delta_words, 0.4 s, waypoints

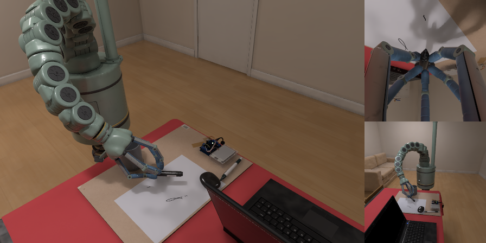R -102 619 623, 68 73 2, 57 -55 61, 18, tips 0 -23 191, 17 -6 190, 7 9 188, -7 9 187, -11 -3 188. Camera 1452, -3 57 82, 100 4 0

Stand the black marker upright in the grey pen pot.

R left 15 up 75 away 15 tipnear 7 ccw 3 tipleft 1 close 15t500509498i491502497m500500500r500500500l500500500
